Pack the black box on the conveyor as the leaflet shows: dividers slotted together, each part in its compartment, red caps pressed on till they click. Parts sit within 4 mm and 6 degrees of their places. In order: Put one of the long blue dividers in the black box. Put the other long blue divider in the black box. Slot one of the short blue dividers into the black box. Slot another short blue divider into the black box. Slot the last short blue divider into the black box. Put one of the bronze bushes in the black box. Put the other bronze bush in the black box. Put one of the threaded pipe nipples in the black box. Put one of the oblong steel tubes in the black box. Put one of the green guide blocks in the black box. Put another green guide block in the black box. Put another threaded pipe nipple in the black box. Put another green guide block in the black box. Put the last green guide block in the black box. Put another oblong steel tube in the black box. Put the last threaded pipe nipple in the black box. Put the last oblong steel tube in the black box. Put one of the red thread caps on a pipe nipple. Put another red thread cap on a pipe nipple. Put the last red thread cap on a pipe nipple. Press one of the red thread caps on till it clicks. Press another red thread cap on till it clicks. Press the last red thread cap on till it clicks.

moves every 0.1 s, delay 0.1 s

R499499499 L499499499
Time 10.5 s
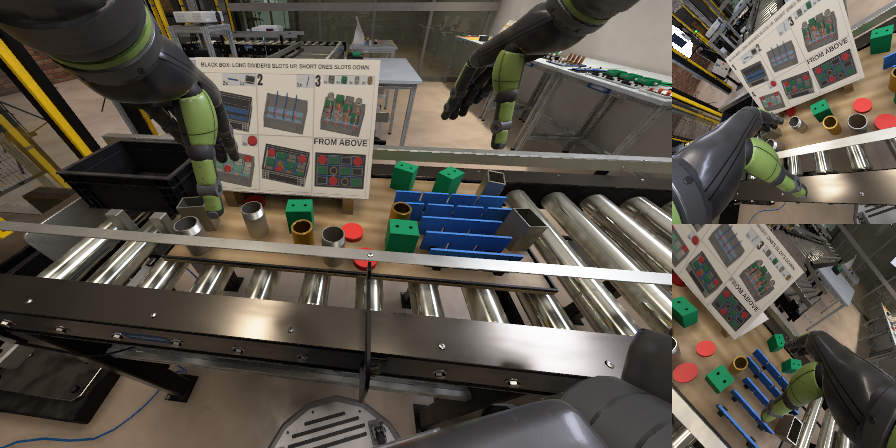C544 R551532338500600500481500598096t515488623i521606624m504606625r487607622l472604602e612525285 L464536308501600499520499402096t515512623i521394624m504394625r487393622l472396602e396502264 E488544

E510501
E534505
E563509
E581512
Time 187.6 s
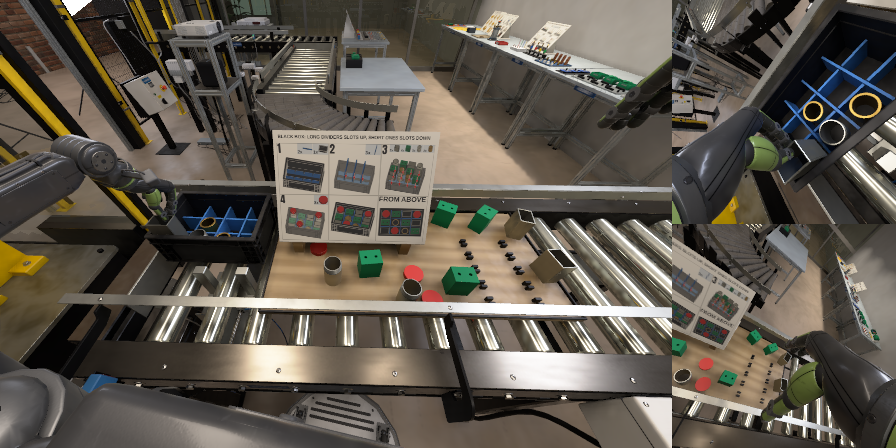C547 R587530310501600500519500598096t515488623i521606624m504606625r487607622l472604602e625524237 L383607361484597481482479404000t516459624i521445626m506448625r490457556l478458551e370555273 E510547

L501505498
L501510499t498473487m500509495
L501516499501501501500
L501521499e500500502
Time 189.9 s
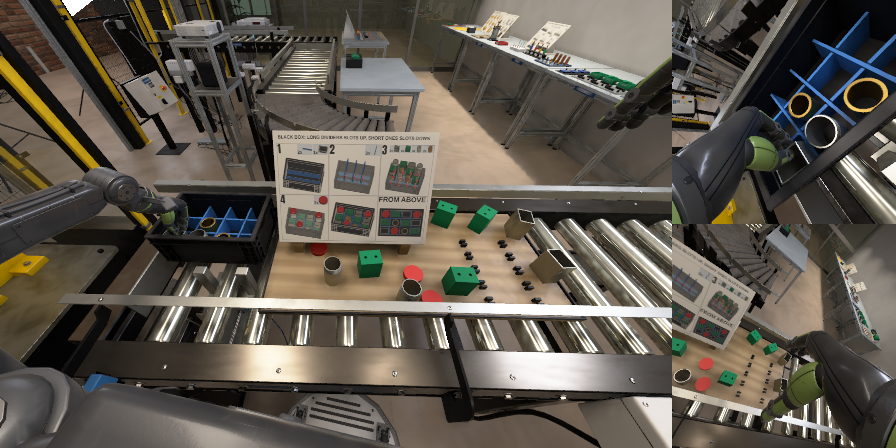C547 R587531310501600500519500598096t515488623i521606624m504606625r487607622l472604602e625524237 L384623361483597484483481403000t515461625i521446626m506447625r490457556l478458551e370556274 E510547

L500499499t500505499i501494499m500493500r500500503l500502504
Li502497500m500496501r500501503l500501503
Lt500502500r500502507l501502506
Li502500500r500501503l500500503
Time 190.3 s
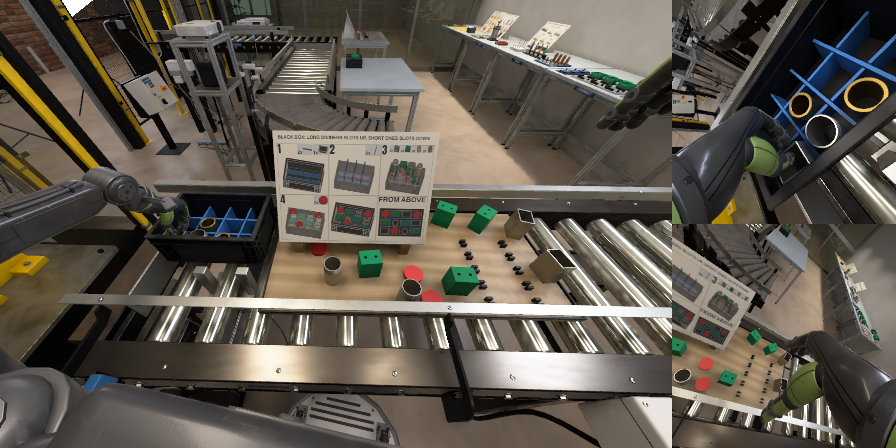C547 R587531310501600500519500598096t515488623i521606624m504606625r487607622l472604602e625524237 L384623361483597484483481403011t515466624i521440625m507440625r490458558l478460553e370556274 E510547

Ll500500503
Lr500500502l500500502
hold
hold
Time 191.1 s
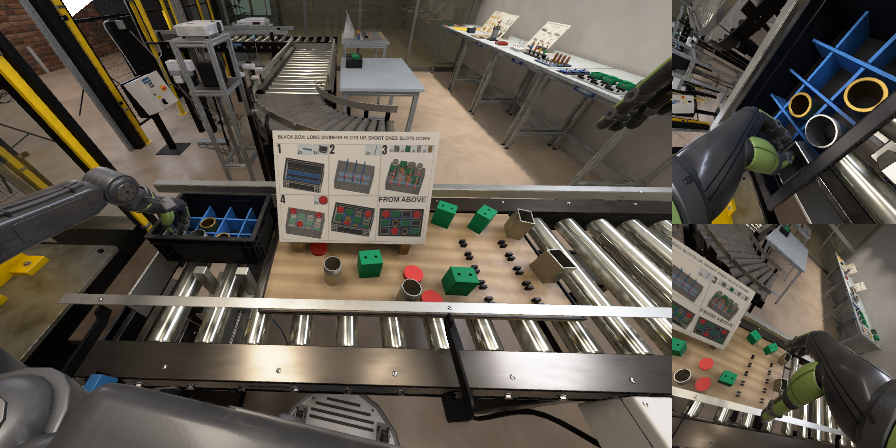C547 R587531310501600500519500598096t515488623i521606624m504606625r487607622l472604602e625524237 L384623361483597484483481403004t515463624i523443625m507445625r490460565l479461560e370556274 E510547

Lt500501500i500505500
Lt500499500i500501500m499501500
Lt501488496i499504498m499505497r500499499l500499498
Lt502477491i498508496m499509495r500500497l501500497
Lt503471486i497512494m499512492
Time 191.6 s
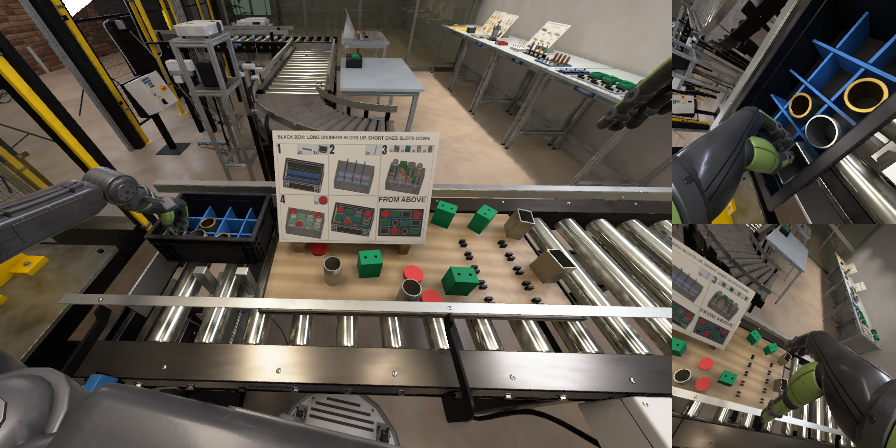C547 R587531310501600500519500598096t515488623i521606624m504606625r487607622l472604602e625524237 L384623361483597484483481403001t515463625i523446626m506448626r490460565l479461560e370556274 E510547

Lt503473487m499512493r500500497l501500497
Lt503473487i497513494m498513493r500500497
Ll501500497
Li498512495r500500497l500500498
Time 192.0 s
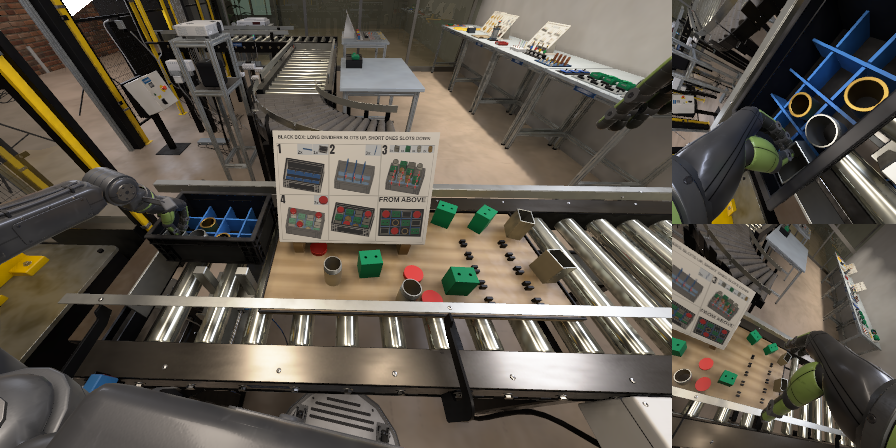C547 R587531310501600500519500598096t515488623i521606624m504606625r487607622l472604602e625524237 L383623361483597484483481403000t516460624i523447625m509448625r490460562l479461556e370556274 E510547

Ll500500498
hold
Lr500499498l500499498
L501497499
L501497499500499500500
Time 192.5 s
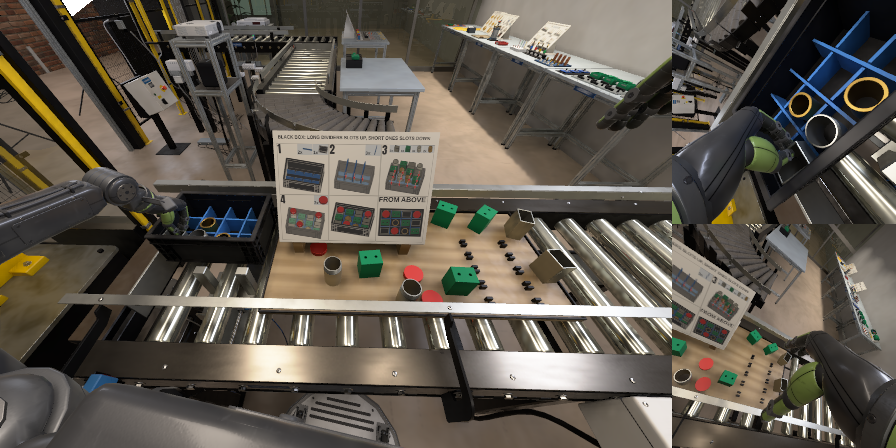C547 R587531310501600500519500598096t515488623i521606624m504606625r487607622l472604602e625524237 L384623361483597484483481403000t516460624i523447625m509448625r490460558l479460553e370556274 E510547

L501496500500498500500m496514492r499499499l500499499
L500495500500498500500
L500496501500498500500
Lr500499499l500499499
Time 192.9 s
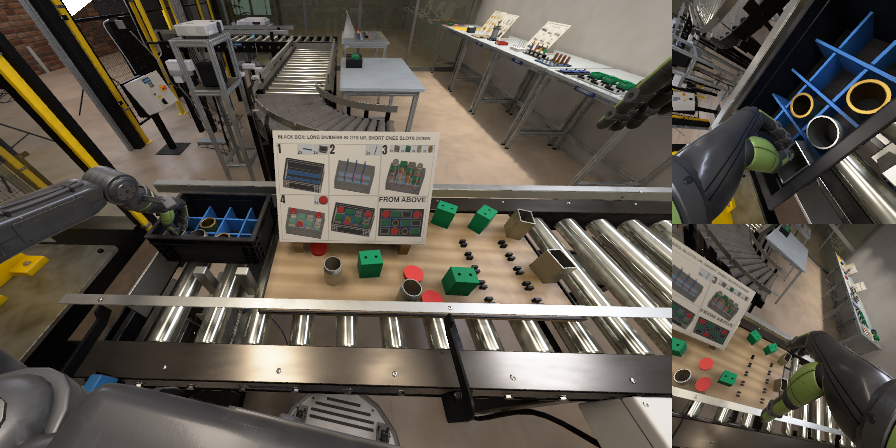C547 R587531310501600500519500598096t515488623i521606624m504606625r487607622l472604602e625524237 L383623361483597484485481403000t516460624i523447625m509448625r490459557l478459552e370556273 E510547

hold
L501497499
hold
hold
L501497499499498500500
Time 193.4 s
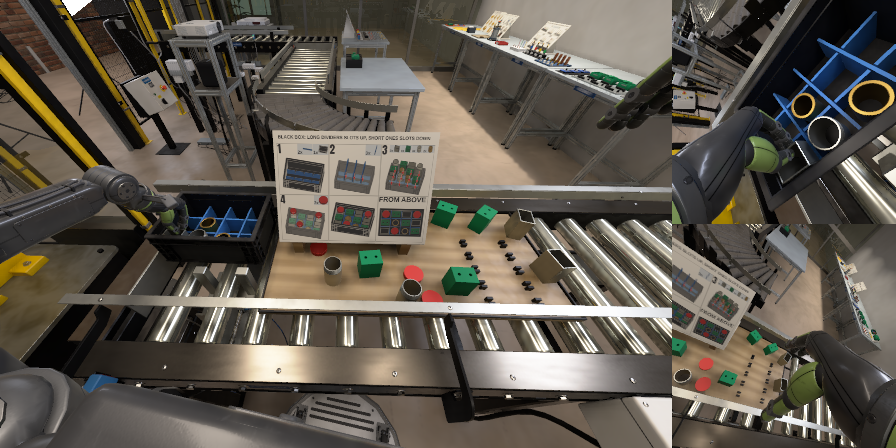C547 R587531310501600500519500598096t515488623i521606624m504606625r487607622l472604602e625524237 L383623361483597483486481403000t516460624i523447625m509448625r490458556l478458551e370556274 E510547

L501497499499496501500
L501497500499496501500
L502498500499496501500
Li498511495m496515491r500499499
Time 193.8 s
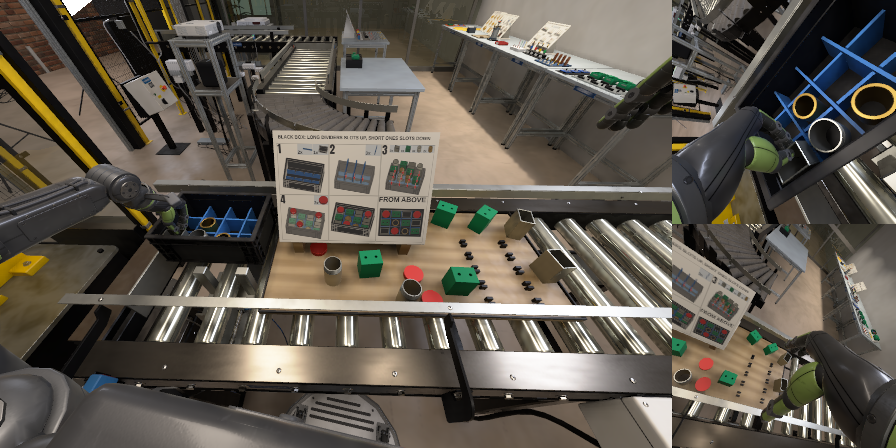C547 R587531310501600500519500598096t515488623i521606624m504606625r487607622l472604602e625524237 L383623362484597481491480403000t516460624i523447625m509448625r490458556l478458551e371556275 E510547

L501499498499499500500t501479491i499508496m496512493r500499500
Lt500493498i499503499m499504498
Lt500501500i499499500m503499500r500501500
L501497499t500503500i500497500m503496500
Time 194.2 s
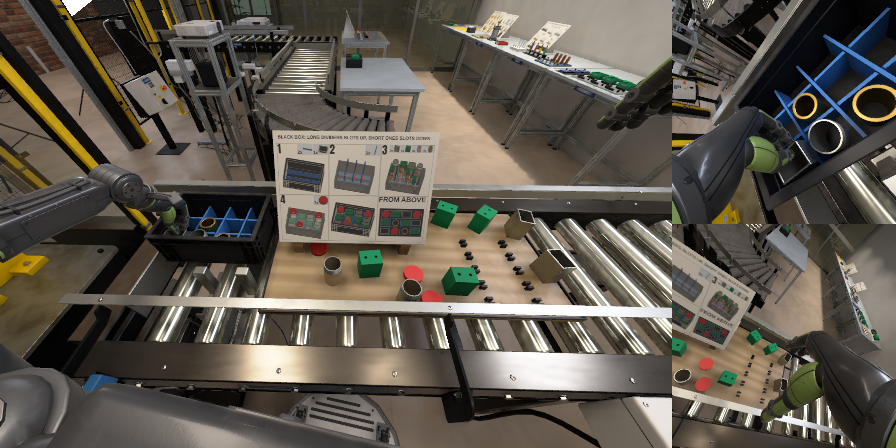C547 R587531310501600500519500598096t515488623i521606624m504606625r487607622l472604602e625524237 L383623362484597480493479403000t516461624i523446625m506448625r490457556l478458551e371557275 E510547

Lt500505500i500495500m502494500
hold
Lt500502500i500498500m501495500r500500502l500501501
Lm500497500r500501504l501503503
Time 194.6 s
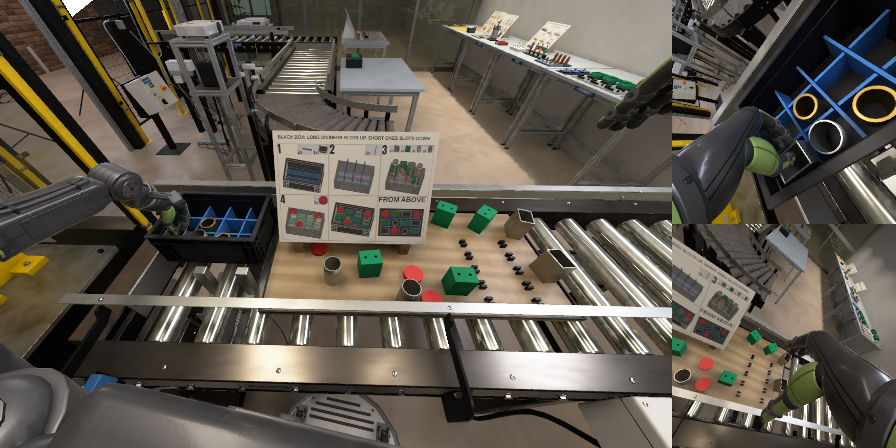C547 R587531310501600500519500598096t515488623i521606624m504606625r487607622l472604602e625524237 L383623362484597480493479403009t516466624i523441625m509442625r490458556l478458551e371557276 E510547

Lt499500500m498498500r500499505l500501504
Li500499500r500501506l500501503
Lm498500500l501500505
Lr500500502l501501504
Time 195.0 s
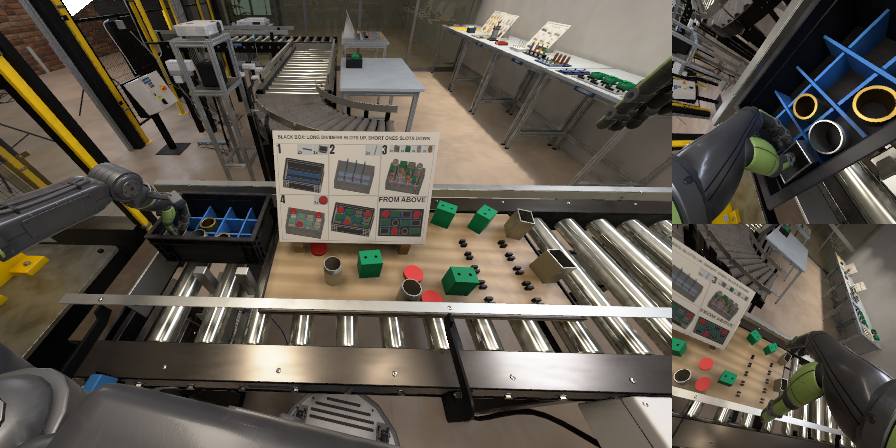C547 R587531310501600500519500598096t515488623i521606624m504606625r487607622l472604602e625524237 L383623362484597480493479403011t515466624i523441625m507440625r490459562l478460555e371557276 E510547

Lr500500502l501501504
L500498499r500500502l500500502
L500492499
L501483499
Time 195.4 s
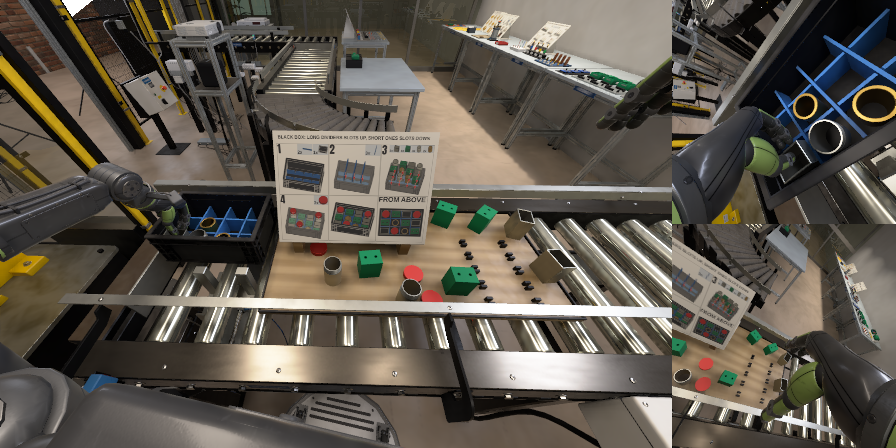C547 R587531310501600500519500598096t515488623i521606624m504606625r487607622l472604602e625524237 L383622362484597480493478403011t515466624i523440625m507440625r490459565l479461559e371557276 E510547

L501471499r500501501
L500464499
L500468499r500500501
L501478499
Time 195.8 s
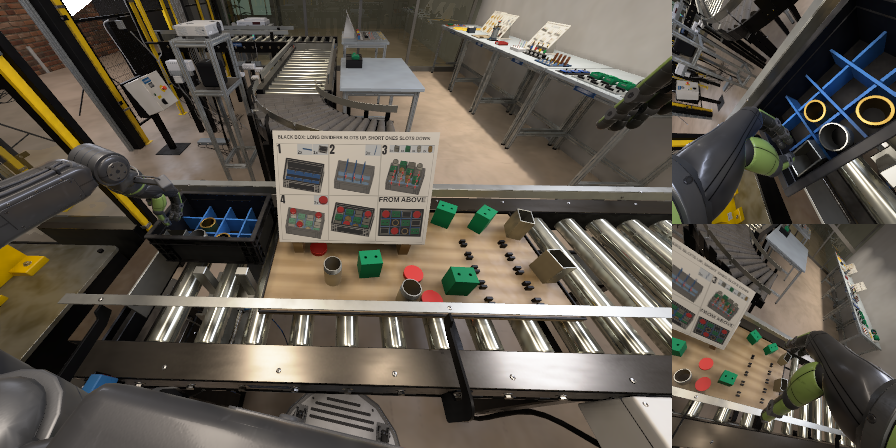C547 R587531310501600500519500598096t515488623i521606624m504606625r487607622l472604602e625524237 L383611362484597480493479403011t515466624i523440625m507440625r490460566l479461559e370555274 E510547

L501489499
hold
hold
hold
L501498499
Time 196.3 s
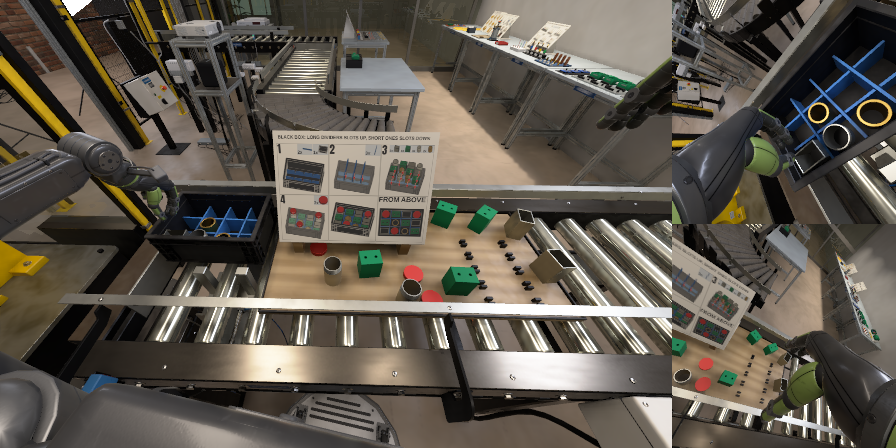C547 R587531310501600500519500598096t515488623i521606624m504606625r487607622l472604602e625524237 L383607362484597480492479403011t515466624i523440625m507440625r490460566l479461559e370554274 E510547

Lt500501500i501498501m499501500
Lt500511502i500486503m499506496
Lt499527503i497470503m498518476
L500499499t500538500i494462499m500517459
Lt500536497i494468496m500508459
Li494482495m501500475
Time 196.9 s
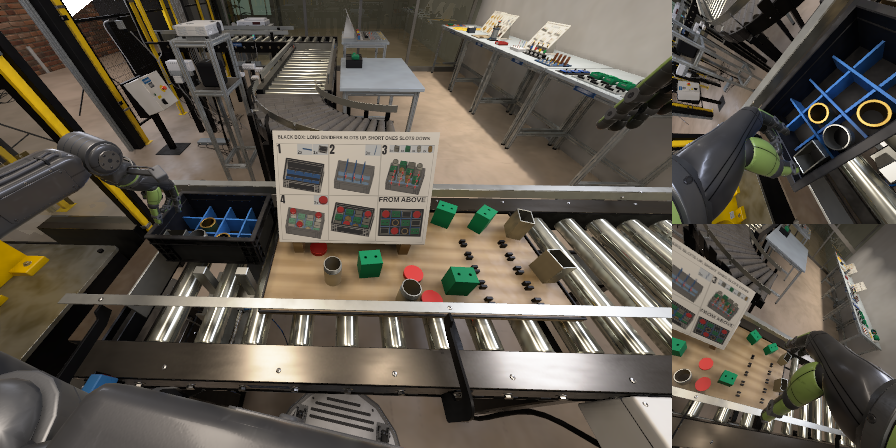C547 R587531310501600500519500598096t515488623i521606624m504606625r487607622l472604602e625524237 L383607362484597480492479403040t514490628i521413628m505457602r490460566l479461559e370554275 E510547

Lm501499490
Lm501500495
hold
Lm500499498
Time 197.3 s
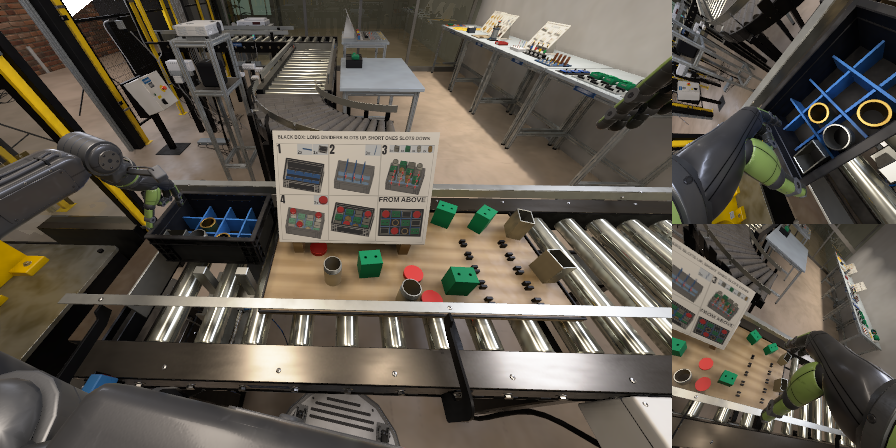C547 R587531310501600500519500598096t515488623i521606624m504606625r487607622l472604602e625524237 L383607362484597480492479403070t515511623i516395624m506457576r490460566l479461559e370555275 E510547

hold
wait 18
L509498497t500482502i499518502
L518497495501500500500
L532496491501501500500t500484501i500516501
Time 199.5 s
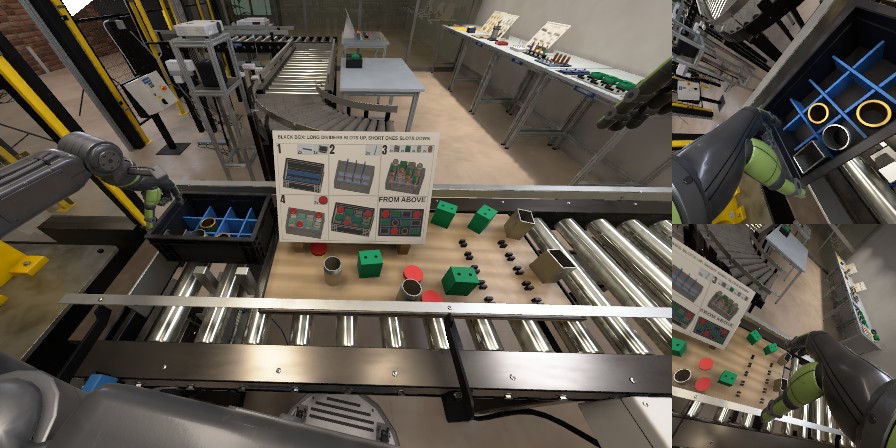C547 R587531310501600500519500598096t515488623i521606624m504606625r487607622l472604602e625524237 L385607361484597480492479403067t515509623i515398624m506456574r490460566l479461559e370554275 E510547

L544496488502502500500t500489500i500504500
L551495487t500495500i500504500
L554495486502501500500t500495500i500504500
Re500500499 L555495486502502500500t501488499i501513499m500500498r500500498l500500499e506498514
